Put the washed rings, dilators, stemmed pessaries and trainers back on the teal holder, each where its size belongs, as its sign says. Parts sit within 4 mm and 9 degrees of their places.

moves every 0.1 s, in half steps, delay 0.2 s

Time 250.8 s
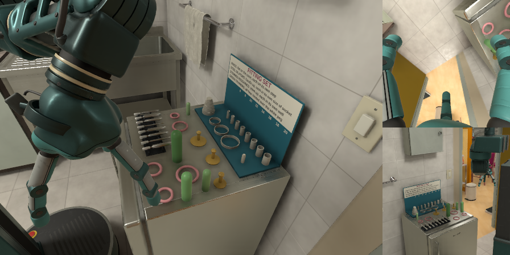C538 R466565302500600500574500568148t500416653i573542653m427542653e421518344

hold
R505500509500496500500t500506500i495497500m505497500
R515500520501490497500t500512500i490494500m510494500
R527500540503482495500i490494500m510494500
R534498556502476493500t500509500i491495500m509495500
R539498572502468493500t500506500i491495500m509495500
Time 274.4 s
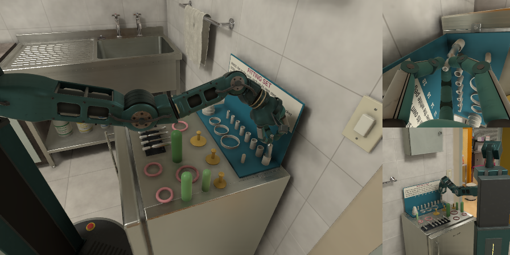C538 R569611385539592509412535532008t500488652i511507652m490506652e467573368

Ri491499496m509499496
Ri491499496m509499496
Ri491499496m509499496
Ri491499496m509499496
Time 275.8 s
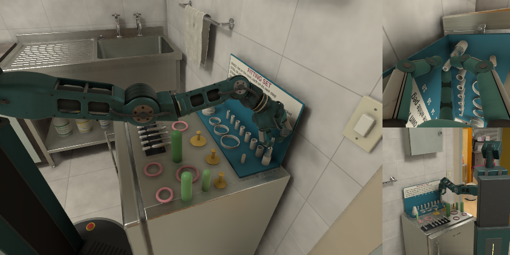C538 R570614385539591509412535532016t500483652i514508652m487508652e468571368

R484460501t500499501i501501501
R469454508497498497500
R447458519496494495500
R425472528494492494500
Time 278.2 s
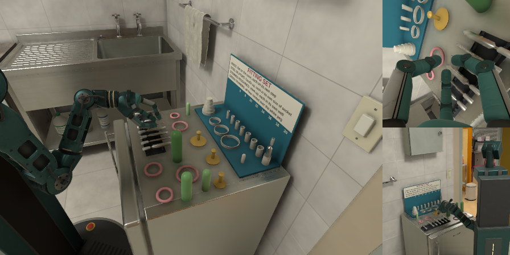C538 R458622418572567519435575487020t500482653i516509653m484509652e390632351

R431552513500488487500
R457546511500490492500
R480534509501494496500
R493518504499496498500
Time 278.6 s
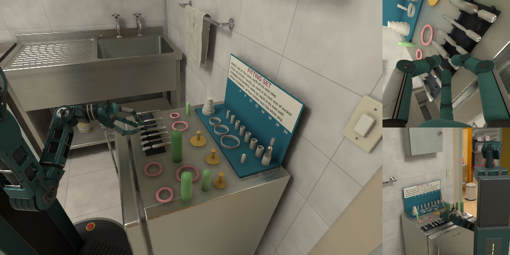C538 R444631421576560525443580482020t500482653i516509653m484509652e389632340

hold
hold
hold
R514510504
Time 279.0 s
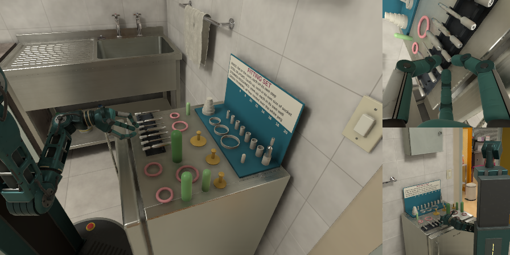C538 R442634421576559527445581481020t500482653i516509653m484509652e389632339

R526518509
R530522509
R526520511501500502500
R516512505
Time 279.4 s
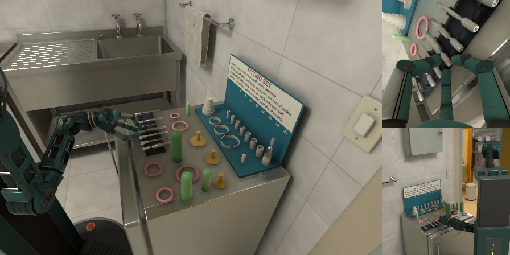C538 R446637423576559527444581480020t500482653i516509653m484509652e389632340

hold
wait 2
Rt500506500i495497500m503498501
hold
Rt500506500m504498501
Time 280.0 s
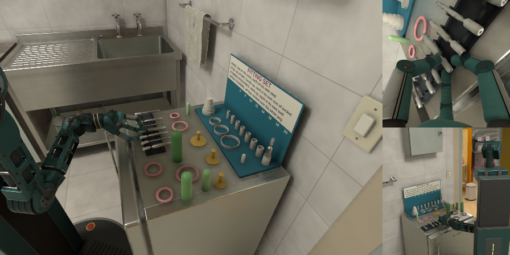C538 R448638424576559527444580481020t500482653i516509653m484509652e388632340

Rt500500499i495497500m505497500
Ri499500500m505497500
Rt500502499i498499499m502499499
R503502501t500507498i494497497m505497497
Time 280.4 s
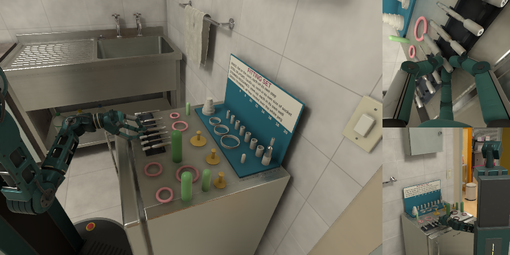C538 R448638423576559527444581481012t500485653i512507654m488507654e388632340

Rt500509497i491495495m508496495
R503492501t500507497
R500476500t500507497
R503454501i493496496m507496496
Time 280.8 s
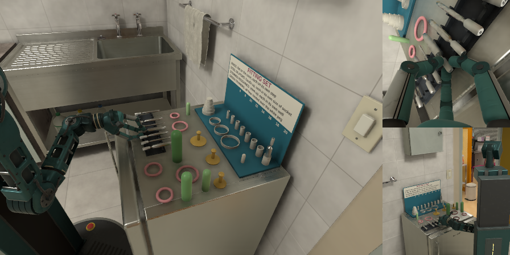C538 R448638423576559527444581481010t500487653i512507653m489506653e388632340

R509434503t500505498m506497497
R519422507i493497497m506497497
R528416510t500504498i492496496m507497496
R545420509500502500500t500505498i492496496m508496496
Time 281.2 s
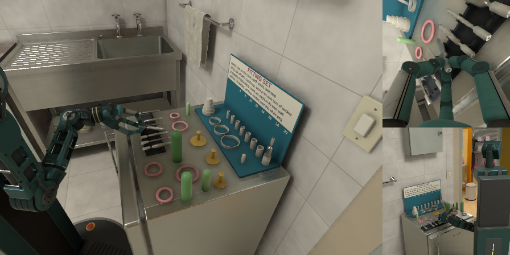C538 R450628424576560527444580481008t500489652i511506653m489506653e389632346

R564428503503506503500i492497496m507497496
R581438491505508509500i492497497m507497497
R593448481506510511500i492497496m507498497
R600456473506512513500i492497496m507498497
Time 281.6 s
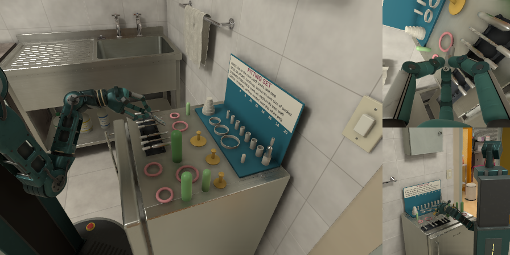C538 R461612425575561525441579483008t500488653i511506652m490506652e394631359

R604464469507514515500i492497496m508497496
R603468468507514515500i492498496m508498496
R602472464507514515500i492498496m508498496
R603476461507514517500t500505497i492498496m507498497
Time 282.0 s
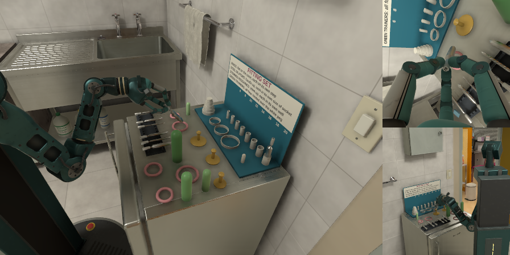C538 R485603419569569521431572493008t500489653i511506652m490506652e407626371

R603480459505514517500i492498497m507498497
R604482459505514517500i492498497m507498497
R602486457505514517500i492498497m508498497
R604488457505514517500i491498497m508498497
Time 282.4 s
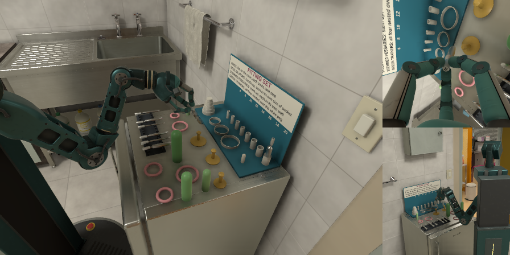C538 R504599412563576518423564502008t500489652i511506652m490506652e426618375

R602492457503514516500i491498496m508498496
R604496457503514516500i491498496m508498496
R604500457505514517500i491499496m508499496
R604502459505514515500i491499496m508499497
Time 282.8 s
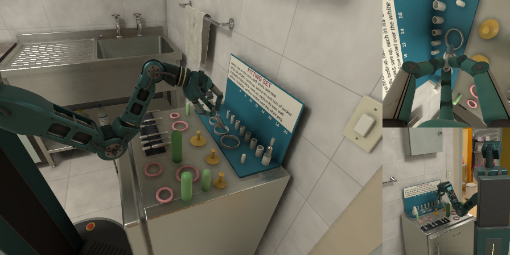C538 R525597402554583515416553512008t500489652i511506653m490506653e443606374

R603506461503514516500i491499496m508499497
R599512467502512514500i491499497m508499497
R590514474504510511500i491499496m509498496
R570516484502508508500i491499496m509498496
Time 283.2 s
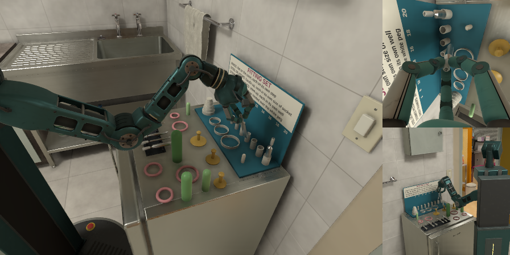C538 R547598394544589512411541522008t500489652i511506652m489506653e458591371

R548516493501506504500i491499496m509498496
R525514500i491499496m508499496
R509506503i491499496m508499496
Ri491499496m508499496
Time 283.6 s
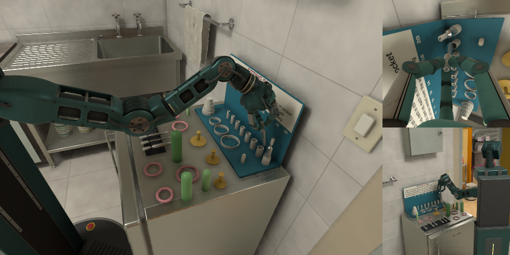C538 R561602390539591511410535527008t500489652i511506653m490506653e464580370

R499500503500500500500i491499497m508499497
R499500503i491499497m508499497
Ri491499497m508499497
R495504504i491499496m509498496
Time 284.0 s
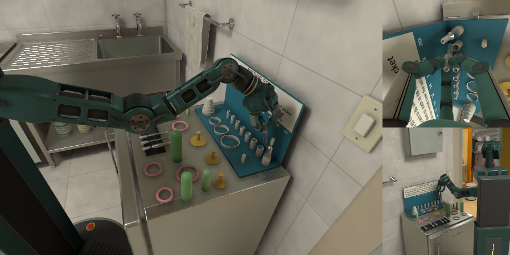C538 R561602390539591511410535527008t500489652i511506653m489506652e464579370

R490510507i491499496m509498496
R485516511i491499496m509499496
R483518512i491499496m508499496
R488522510i491499496m508499496
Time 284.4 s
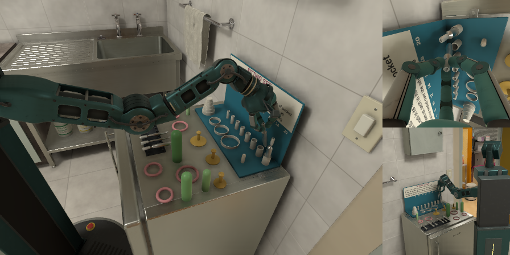C538 R560604392539591511410535527008t500489652i511506653m489506653e463582371

R500526506i491499496m508499497
R512522505i491499497m508499497
R518514505i491499497m508499497
R523510507i491499496m509498496
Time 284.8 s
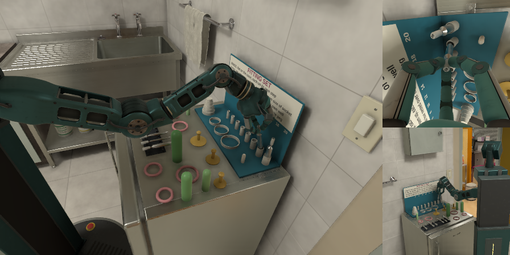C538 R559609393539591511410535527008t500489652i511506653m489506652e462584371

R526510511i491499496m509498496
R524516511i491499496m509498496
R519524509i492499497m508499497
R512522505i492499497m508499497
